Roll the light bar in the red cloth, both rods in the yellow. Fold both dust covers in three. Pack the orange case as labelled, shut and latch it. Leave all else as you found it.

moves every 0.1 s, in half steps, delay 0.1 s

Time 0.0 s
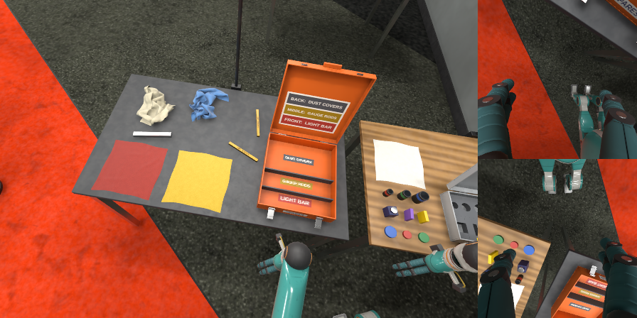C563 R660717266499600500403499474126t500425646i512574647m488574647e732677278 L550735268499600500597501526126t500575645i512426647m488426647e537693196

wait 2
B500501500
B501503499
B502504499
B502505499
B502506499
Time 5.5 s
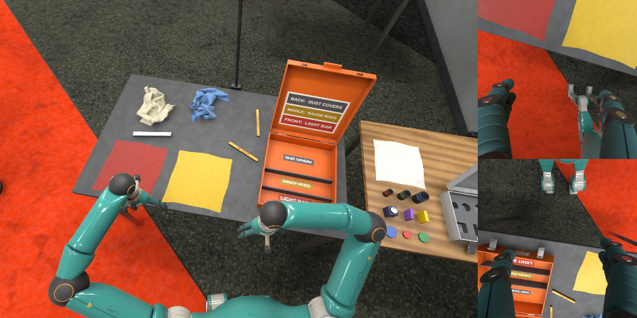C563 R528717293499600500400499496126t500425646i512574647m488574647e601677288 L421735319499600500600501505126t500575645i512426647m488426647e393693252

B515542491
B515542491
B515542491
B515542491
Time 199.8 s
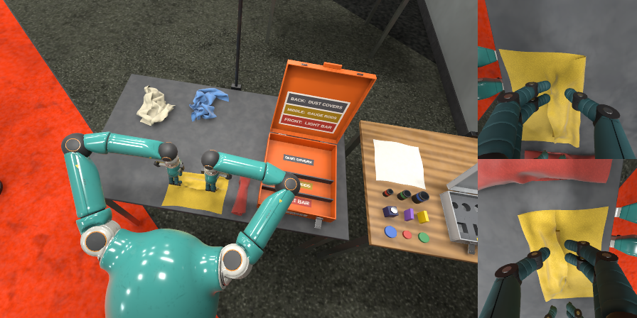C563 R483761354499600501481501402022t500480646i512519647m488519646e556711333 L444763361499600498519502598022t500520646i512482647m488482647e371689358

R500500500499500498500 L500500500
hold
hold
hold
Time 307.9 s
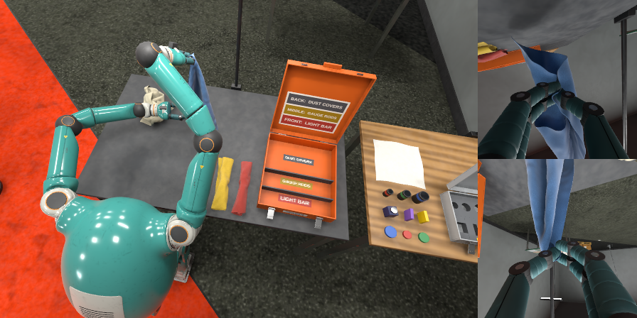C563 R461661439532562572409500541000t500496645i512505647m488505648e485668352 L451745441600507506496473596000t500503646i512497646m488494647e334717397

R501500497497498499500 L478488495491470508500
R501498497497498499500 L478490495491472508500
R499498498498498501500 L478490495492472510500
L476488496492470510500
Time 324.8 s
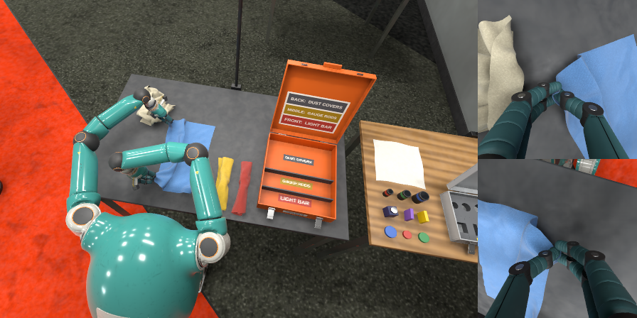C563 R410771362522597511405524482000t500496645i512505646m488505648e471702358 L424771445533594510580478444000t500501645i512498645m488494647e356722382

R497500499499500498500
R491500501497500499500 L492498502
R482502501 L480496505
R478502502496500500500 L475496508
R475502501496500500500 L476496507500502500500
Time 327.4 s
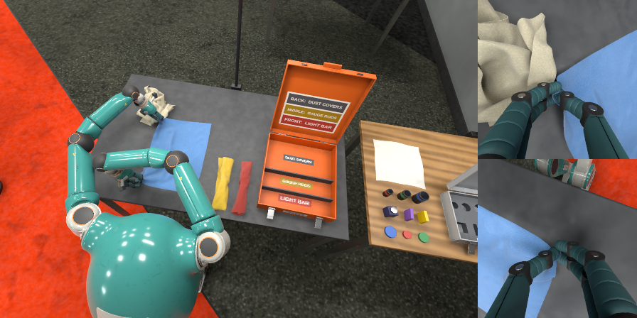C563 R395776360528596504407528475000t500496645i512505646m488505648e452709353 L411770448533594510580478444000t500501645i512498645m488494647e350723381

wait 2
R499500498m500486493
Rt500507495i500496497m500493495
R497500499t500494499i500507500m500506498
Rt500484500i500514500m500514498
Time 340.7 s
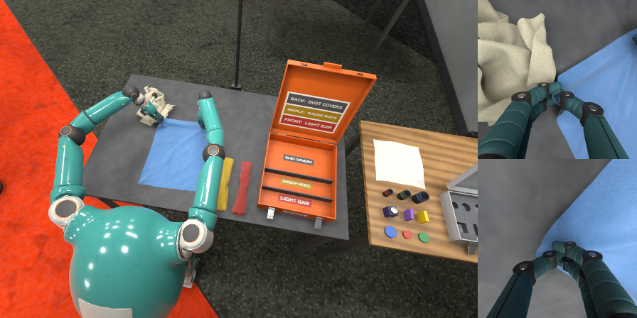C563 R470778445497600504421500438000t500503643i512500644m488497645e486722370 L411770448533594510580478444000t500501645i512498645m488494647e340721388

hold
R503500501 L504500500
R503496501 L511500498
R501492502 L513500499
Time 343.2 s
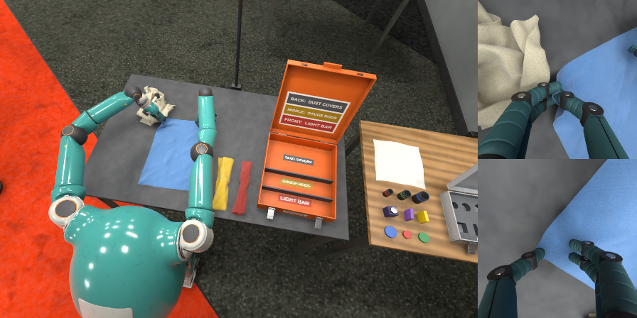C563 R470775446495600501421497439038t500472645i512526648m488526648e473721371 L414770448533594510580478444000t500501645i512498645m488494647e342721389

Ri500499499
Rt500502500m500499500
Ri500499500
Rm500499500
hold
Rt500501501i500499500m500499500
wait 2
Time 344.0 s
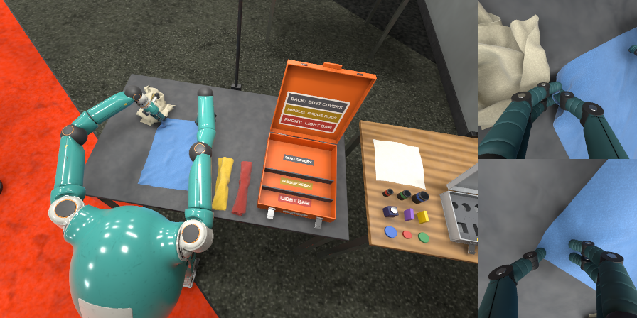C563 R470775446496600501421497439033t500475646i512525647m488525647e472721371 L414770448533594510580478444000t500501645i512498645m488494647e342721389

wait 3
R499502498
hold
Re507502500
R500498500500500500500e522502501
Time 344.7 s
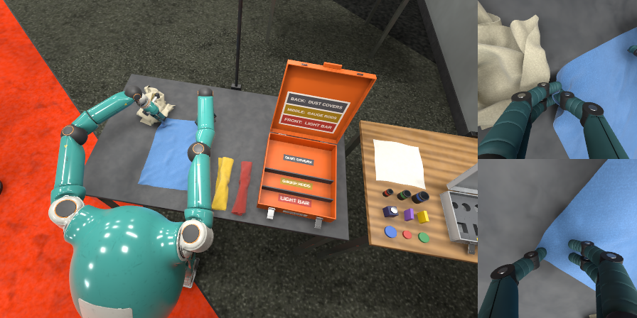C563 R470776446496600501421497439033t500475646i512525647m488525647e470721371 L414770448533594510580478444000t500501645i512498645m488494647e342721389

hold
hold
hold
hold
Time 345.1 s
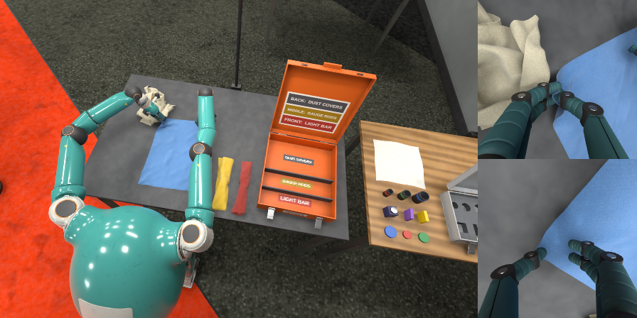C563 R470775446496600501421497439033t500475646i512525647m488525647e472721371 L414770448533594510580478444000t500501645i512498645m488494647e342721389

R500504500
R500508500
R500508500
R500508500
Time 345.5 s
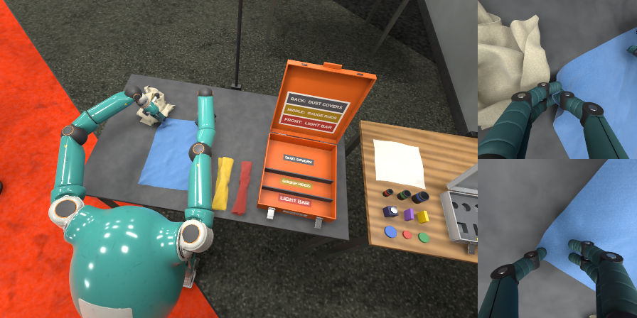C563 R470776446496600501421497439033t500475646i512525647m488525647e472722371 L414770448533594510580478444000t500501645i512498645m488494647e342721389

hold
hold
Rt500504500i500495500m500495500
Rt500505500i500489500m500489500
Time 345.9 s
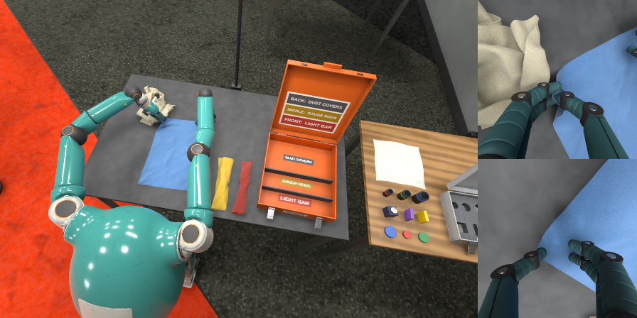C563 R470777446496600501421498439033t500475646i512525647m488525647e470722371 L414770448533594510580478444000t500501645i512498645m488494647e342721389

Rt500505500i500495500m500494500
Rt500505500i500494500m500494500
Rt500505500i500496500m500496500
Rt500502500i500499499m500499499
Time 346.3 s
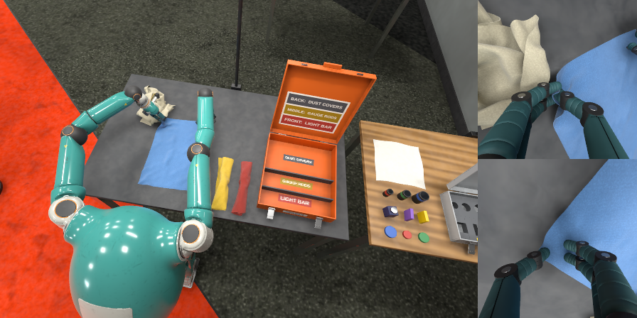C563 R470777446496600501421498438020t500480645i512517647m488517647e470722371 L414770448533594510580478444000t500501645i512498645m488494647e342721389

Rt500506498i500494498m500494498
R499506498t500512495i500489496m500489496
Rt500516493i500487495m500486495
R500506500t500511496i500491497m500490497
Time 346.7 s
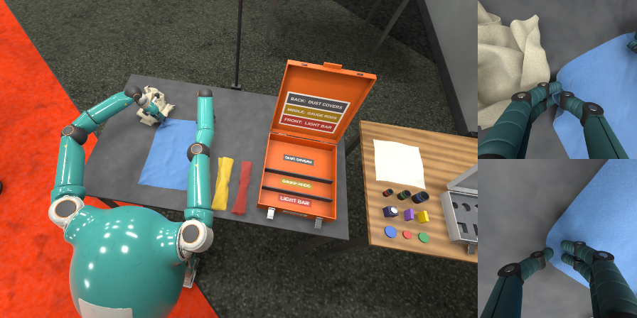C563 R470777446496600501421497439006t500488643i512511645m488511645e469722371 L414770448533594510580478444000t500501645i512498645m488494647e342721389

Rt500503500i500497500m500496500
R500504500t500498502i500500501m500500501
R500506500t500496503i500502502m500501501
R500508500t500496503m500502501
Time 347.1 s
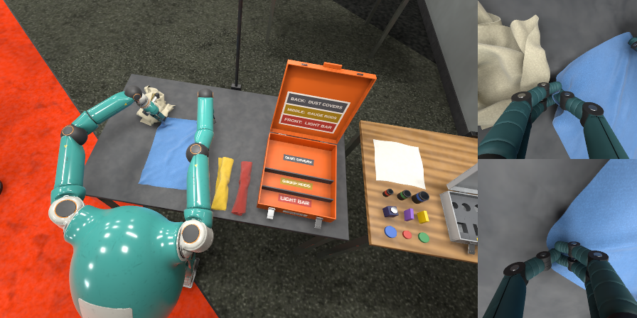C563 R470778446496600501421497439000t500496641i512504643m488504644e469723371 L414770448533594510580478444000t500501645i512498645m488494647e342721389

Rt500495503i500503503m500503502
R500510500t500495503m500503502
Rt500495503
R500510500i500504502
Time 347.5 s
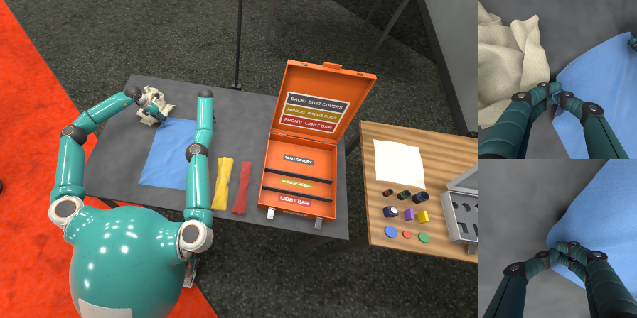C563 R470777446496600501421498439000t500494642i512504644m488505645e469723371 L414770448533594510580478444000t500501645i512498645m488494647e342721389

hold
hold
R500510500t500495502
R500508500m500502501
hold
hold
Rt500496502
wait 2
Rt500502500i500498500m500497499
Rt500511495i500491496m500490495
Rt500520489i500484492m500482491
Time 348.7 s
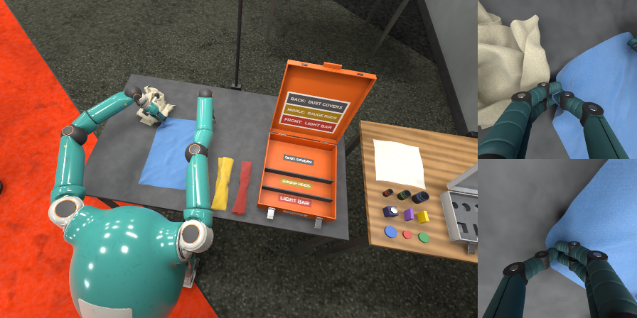C563 R470777446496600501421497438000t500495642i512503644m488504645e468723371 L414770448533594510580478444000t500501645i512498645m488494647e342721389

Rt500521487i500483491m500482490
Rt500517489i500486493m500485492
R501506502i500486493
Rt500517489m500486493
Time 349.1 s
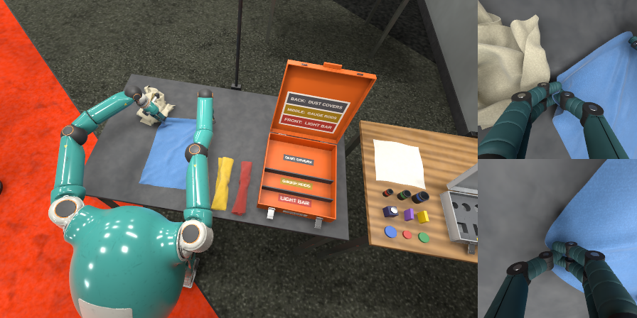C563 R470778446496600501421497438000t500499640i512500643m488499643e469723371 L414770448533594510580478444000t500501645i512498645m488494647e342721389

hold
hold
Ri500486493
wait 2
R500502500
hold
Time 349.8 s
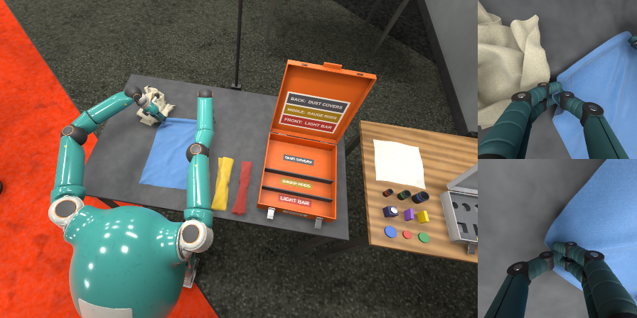C563 R470778446496600501421497438000t500500640i512500643m488499643e469723371 L414770448533594510580478444000t500501645i512498645m488494647e342721389

Rm500486492
R501500502e526500501
R501498502e549498501
R503496498e563498499
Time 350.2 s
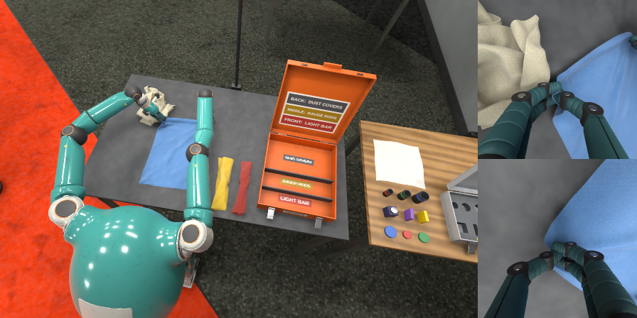C563 R470778446496600501421497438000t500500640i512500643m488499643e471723371 L414770448533594510580478444000t500501645i512498645m488494647e342721389

R501490495i500486492
R500484493
R499484491
R500484493
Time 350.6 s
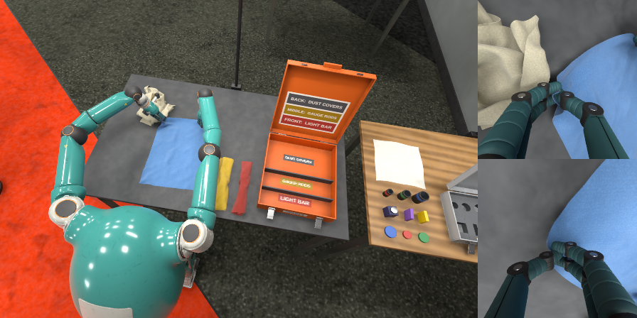C563 R470776445496600501421497439000t500500640i512499643m488498643e482722370 L414770448533594510580478444000t500501645i512498645m488494647e342721389

R500490496
hold
hold
hold
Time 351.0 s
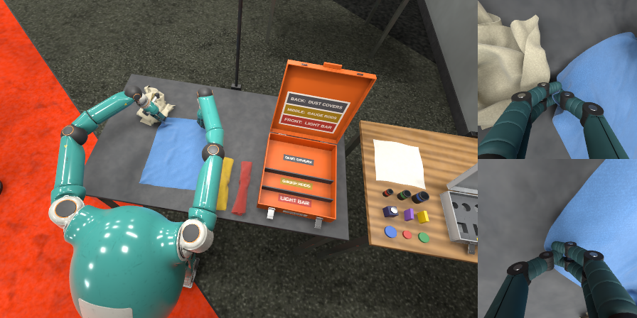C563 R470774444495600501421497439000t500500640i512499643m488498643e485721370 L414770448533594510580478444000t500501645i512498645m488494647e342721389

R499496498
R497492499t500510494i500493496m500494496
R497492499t500487503i500515503m500515503
R496492500t500466504i500529504m500535504
R497492499t500466505i500535504m500533504
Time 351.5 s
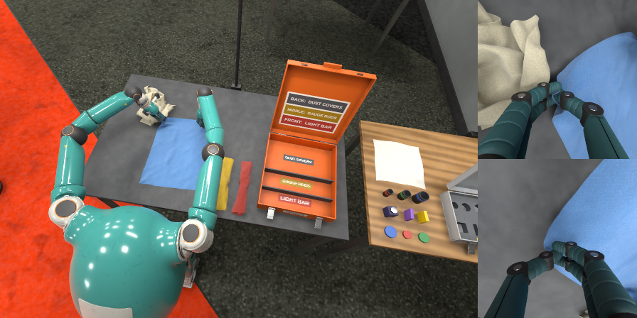C563 R469773444495600501421497439000t500499641i512502643m488501643e485720370 L414770448533594510580478444000t500501645i512498645m488494647e342721389

R497492499t500470503i500528502m500528502
Ri500517500m500515500
R497498499t500493500
Rt500498500
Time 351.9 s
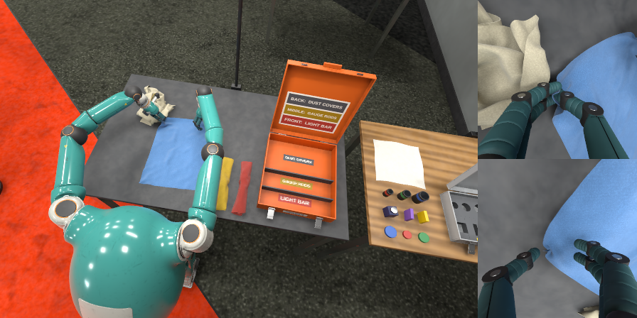C563 R469771444495600501421497439056t500462646i512536647m488535647e485720370 L414770448533594510580478444000t500501645i512498645m488494647e342721389

R500500500i500500499m500501500
Rt500501500
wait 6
R501500502500514500500t500493500i500507501m500507500
R501500502500528500500
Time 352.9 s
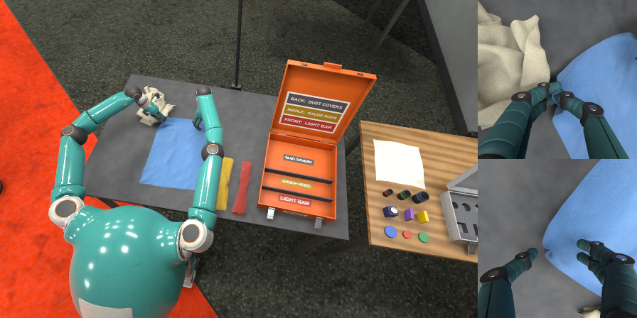C563 R469771444495600501421497439060t500461646i512538646m488538647e485720370 L414770448533594510580478444000t500501645i512498645m488494647e342721389

R501502502502534499500i500506500
R502502503501536497500
R504500502499536498500
R501500502499536498500
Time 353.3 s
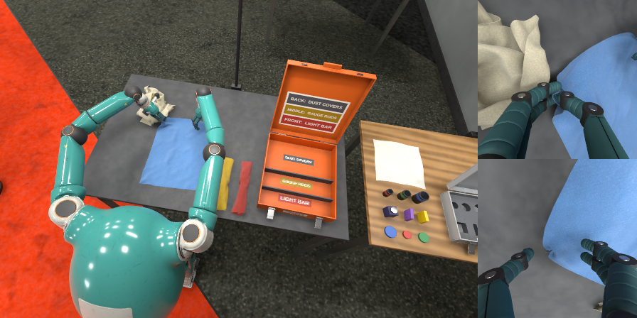C563 R469771444496600503409498458073t500454646i512544647m488545647e486720370 L414770448533594510580478444000t500501645i512498645m488494647e342721389

R501500502502536499500
R501500502502534499500
R502500503501534497500
R500502504501534497500
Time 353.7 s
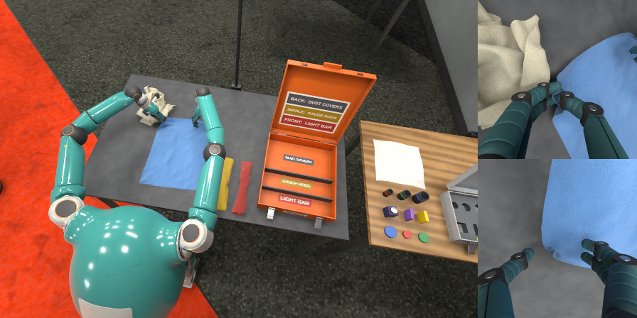C563 R469771445498600504401498484074t500454646i512545647m488545647e487720370 L414770448533594510580478444000t500501645i512498645m488494647e342721389

R499502503501536497500
R501500502501536497500
R502500503499534498500
R502500503500534500500
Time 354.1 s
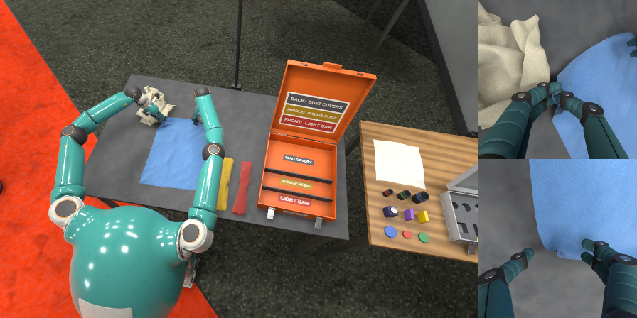C563 R469771445501600505401500510074t500454646i512545647m488545647e486720370 L414770448533594510580478444000t500501645i512498645m488494647e342721389

R499500503502534499500
R501502502501536497500
R501502502501536497500
R501504502501534497500
